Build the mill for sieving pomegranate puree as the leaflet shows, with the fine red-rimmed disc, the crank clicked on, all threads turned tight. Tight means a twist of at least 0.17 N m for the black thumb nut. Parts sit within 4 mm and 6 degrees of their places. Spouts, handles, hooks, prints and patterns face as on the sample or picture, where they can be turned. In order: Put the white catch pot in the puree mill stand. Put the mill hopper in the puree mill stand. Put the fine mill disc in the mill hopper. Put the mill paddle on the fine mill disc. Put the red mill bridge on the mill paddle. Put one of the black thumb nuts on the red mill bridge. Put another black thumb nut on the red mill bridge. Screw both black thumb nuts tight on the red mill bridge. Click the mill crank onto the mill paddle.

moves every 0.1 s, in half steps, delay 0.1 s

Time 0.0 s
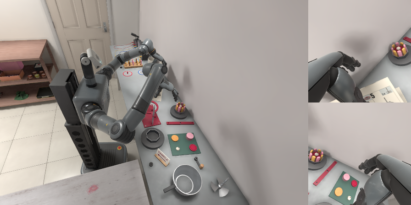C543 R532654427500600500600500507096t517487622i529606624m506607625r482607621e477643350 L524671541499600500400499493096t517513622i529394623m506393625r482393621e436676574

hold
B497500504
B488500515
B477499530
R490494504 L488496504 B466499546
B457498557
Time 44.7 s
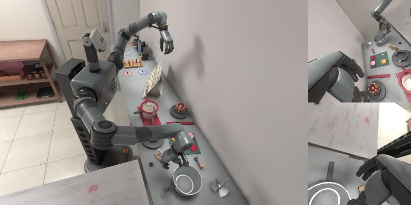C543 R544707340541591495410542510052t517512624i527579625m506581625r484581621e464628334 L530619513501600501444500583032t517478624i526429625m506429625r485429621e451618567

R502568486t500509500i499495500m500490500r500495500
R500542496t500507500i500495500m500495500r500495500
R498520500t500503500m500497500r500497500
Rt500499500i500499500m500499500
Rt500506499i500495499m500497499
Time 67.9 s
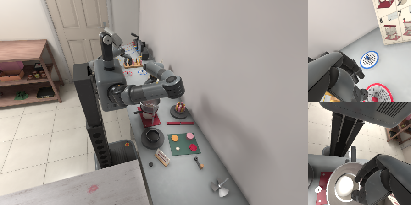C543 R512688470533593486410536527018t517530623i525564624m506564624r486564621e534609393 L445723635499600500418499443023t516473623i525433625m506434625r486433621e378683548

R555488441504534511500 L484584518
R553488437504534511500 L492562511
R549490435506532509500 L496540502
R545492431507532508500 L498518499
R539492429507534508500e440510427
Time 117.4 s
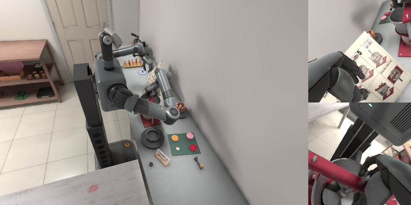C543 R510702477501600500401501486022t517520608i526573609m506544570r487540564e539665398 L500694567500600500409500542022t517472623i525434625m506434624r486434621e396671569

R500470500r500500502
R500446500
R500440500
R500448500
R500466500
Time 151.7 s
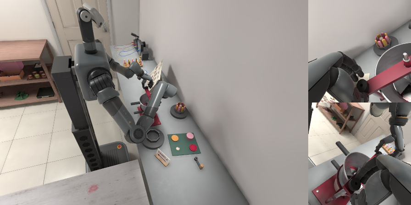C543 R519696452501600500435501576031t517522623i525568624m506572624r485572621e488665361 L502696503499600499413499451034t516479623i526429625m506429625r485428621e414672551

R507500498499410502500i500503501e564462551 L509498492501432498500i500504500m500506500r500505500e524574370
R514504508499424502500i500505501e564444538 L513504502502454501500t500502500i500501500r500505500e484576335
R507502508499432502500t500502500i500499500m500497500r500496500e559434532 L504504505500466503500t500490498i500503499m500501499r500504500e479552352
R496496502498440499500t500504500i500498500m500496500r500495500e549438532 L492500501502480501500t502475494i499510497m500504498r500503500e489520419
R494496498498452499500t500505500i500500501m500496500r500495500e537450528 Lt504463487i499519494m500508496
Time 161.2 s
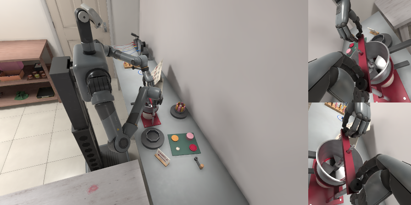C543 R520696450502600499523501597036t517522624i526578625m506571624r485572621e470671353 L502696502499600501432498574033t517478623i526429625m506429624r485429621e412653566

R478498503500390503500i499490499e574466521 L491498498500394497500
R466498499499388504500i499488499e574476538 L487496498501396496500
R456498492498386506500i499488498e577472548 L485494494502396497500i500499501
R452500481495384506500e573468556 L482492487502394497500
R487496485500390500500i500499500e570468566 L491494486502394497500
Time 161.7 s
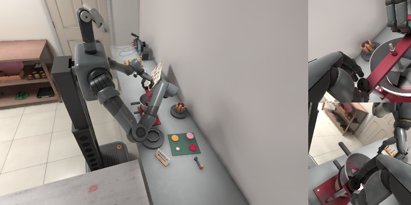C543 R519696452501600500431501572030t517522624i525567624m506571624r485572621e491662360 L502696503499600499401498484034t517479623i526429625m506429624r485429621e407671553

R506500499499392502500i500502501e577444564 L506502495503394500500
R514504511499408502500t500505500i500498501m500495500r500495500e571430552 L511506506502408501500t500496500i500502499m500500501r500505500
R510500510499436502500t500506500e551440536 L508502506501436498500m500500501e522546391
R498496503499456502500i500501500m500495500r500495500e532458527 L497498500501456498500t500496500i500501500m500499500r500505500e492550358
R494496498500474497500t501505499i500495499m500499500r500495500 L488496496502472501500t500499500m500502499e488532390
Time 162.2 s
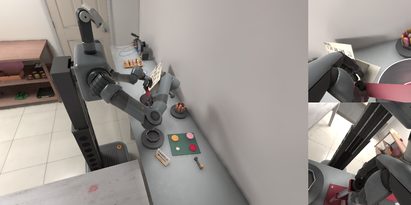C543 R519696451499600500400499500025t517527624i526570625m506568625r486568621e508648374 L503696502500600499442500418032t516477623i526430624m506428625r486433621e419686527

R498498496t502516495i499488497m500497498 Lt501493499i500503500m500504499e495510454
Rt503527490i499484495m500495497r500497500 L504502498t501493498i500505499m500504499r500501500
Rt504529488i499485494m500494497 Lt501492498i500505499m500504499r500501500
Ri499484494m500493498 Lt500493499i500505499r500502500
R497498500500516500500t504528488i498480493m500490497r500498500 L499500502500516500500t501492499m500503500
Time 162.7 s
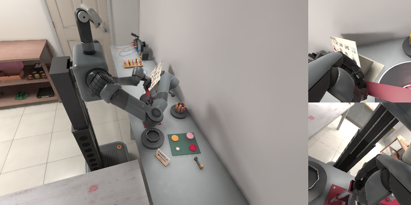C543 R519696451500600500400500492018t517532622i525566624m506567623r486563621e511645376 L501696501499600500449500414022t517471622i525434624m506432624r486435621e417690513

R497498500500538500500e492494471 L499500502500538500500t501491498i500504499
R497500500500566500500t504527489 L499500502500566500500t501490498i500506499m500504500r500502500
R499500502500590500500t505525490i499484495m500491497 L499500502500590500500t501488497i499507499m500504499
R499500502503602500500t504522492i499486496m500492498 L499500502500602500500t501487497m500504499
R499500502503604500500t504519493i499488496m500493498 L500500503500606500500t501485496i499508498m500505499r500502500e456460592
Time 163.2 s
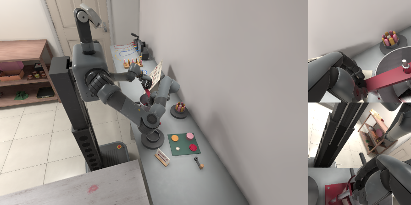C543 R518696450500600499412501547018t516531623i525565624m506566624r486561621e506645366 L501696502499600500411500454019t517470623i525435624m506434624r486438621e409688524

R499500502500604500500t503517495i499489497m500494499 L500500503500606500500t501484495m500506498
R500500503500604500500t503514496i499490497m500495498 L502500501499606502500t501483495i499509497m500507498
R502502501500604500500t503513496 L503500502499606502500t502482494i499510497
R503502500500606500500t503513497i499491498m500496499 L502500504500606500500t502481494
R502502501502604501500t503514496e445532471 L502500504500606500500t502479493i499510497e542448554
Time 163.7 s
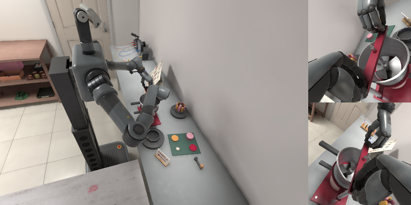C543 R518696451500600499490501600019t516530623i525565624m506566624r486561621e492641346 L501696502499600501413499549018t517470623i525436624m506434624r486439621e404675548

R502502501503604500500t503517495i499489497m500495499 L503500502499606502500i499511497m500507498
R502502501501606498500t502516495 L503500502499606502500
R502504501498606499500m500494499r500498500 L503500502499604502500t502481494i499510497e586472512
R502504501498606499500t502514496m500494498 L503500502500606503500t501483495i499509498
R503502500498606499500t503513496i499490497 L504500501500606503500t501485496i499508498m500506498
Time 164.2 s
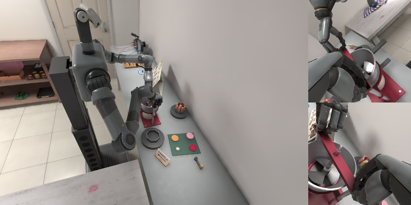C543 R517695451500600500578500563019t516530623i525565625m506566625r486560621e479658346 L501695502500600500493500600018t517469623i525435624m506434625r486440621e420664558

R503502500499606502500t503512497i499491498m500495498 L503500500500606503500t501486496e597460491
R503502500499604502500t502510498i499492498m500496499 L503502500502606501500t501489497i500507498m500505498e597430501
R503502500498580499500t500505499i500496499m500498500 L503500500502582501500t500494498i500503499m500502499e575426507
R500500503498546499500t499501500i500501500m500501500e480540570 L502500501500546503500t500499500i500499500m500499500e543454503
R501498506500526500500t500500499i500502500m500502500r500501500e411564588 L500500500499528502500t500501500i500499500m500499500r500499500
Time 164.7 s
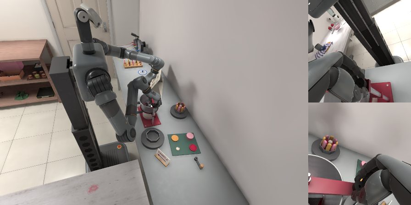C543 R518695451501600500598499481020t517528624i525564625m506565624r486559621e477679372 L502695502500600500572500570020t517470623i525434625m506433625r486440621e445650557

R500502500500522500500t500499500i500502500m500502500r500503500e388562591 L500500500500524500500t500502500i500499500m500499500r500498500
R497502498497514500500i500503500m500503500r500504500e428530558 L499500502500514500500t500502500i500498500m500498500r500497500
R498502499497486500500t501497500i500504500m500504500r500505500e468508506 L500502500500486500500t499503500i500496500m500496500r500495500
R502502497500456500500t501495500i501505500m500505500r499510500 L501502498500456500500t500505500i500496500m500495500r499491500
R501502496500426500500m500503500 L500500497501426498500m500496500
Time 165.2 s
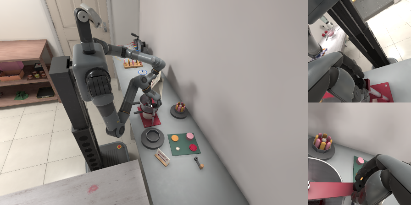C543 R518695451500600500597500477027t517526624i526569625m506570625r486564621e459689387 L502696502499600500574501567027t517473623i526431625m506430625r486435621e448648557

R497500498500404500500i500502500m500501500 L495498496501406498500m500498500
R496498499501396498500m500499500 L496500499498396499500t500502500r500498500
R497498500501394498500 L497500500498394499500m500501500
R500498500502394501500 L498500499498396499500
R501498498502394501500 L500500497500396497500
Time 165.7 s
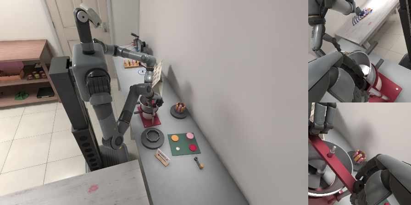C543 R517696451500600499578501563033t517522624i526572625m506572625r485572621e461682363 L502695502499600501493499600033t517478623i526429625m506427625r485428621e427650565

R502498497502396501500 L500500497500396497500m500501500
R500498497502396501500 L500500497500394497500
R492498501502394501500i499493499 L498498496500396497500
R482498504500390503500i499490499e576460515 L494498498500396497500i500499500e464572458
R472498501499388504500i499488498e575474537 L490498497500394497500i500498500
